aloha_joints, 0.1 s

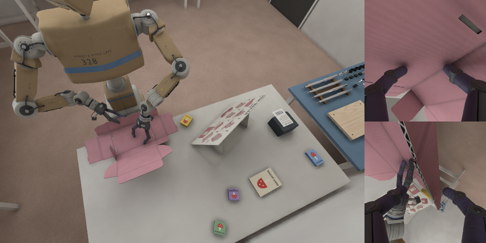R joints 41 37 -119 124 48 -38 -107, 286 -39 68, 58 65 -49, -76 21 -61, 60, tips 0 -39 146, 0 37 147. L joints 69 21 -101 90 -35 -24 0, 431 39 19, 31 -44 -84, 81 59 0, 59, tips 0 38 146, 0 -38 147. Torso joints 518. Base. Camera 918 99 1023, -44 20 -88, 37 93 2
[1.206, 0.364, -1.767, 1.564, -0.618, -0.417, -0.003, 0.47, 0.000, 0.038, 0.146, 0.000, -0.038, 0.147, 0.709, 0.637, -2.077, 2.160, 0.830, -0.661, -1.866, 0.48, 0.000, -0.039, 0.146, 0.000, 0.037, 0.147, 0.518, 0.000, 0.000, 0.000]

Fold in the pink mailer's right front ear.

[1.195, 0.357, -1.777, 1.550, -0.612, -0.419, -0.015, 0.50, 0.000, 0.038, 0.147, 0.000, -0.041, 0.148, 0.747, 0.673, -2.091, 2.176, 0.776, -0.647, -1.826, 0.48, 0.000, -0.039, 0.146, 0.000, 0.038, 0.147, 0.518, 0.000, 0.000, 0.000]
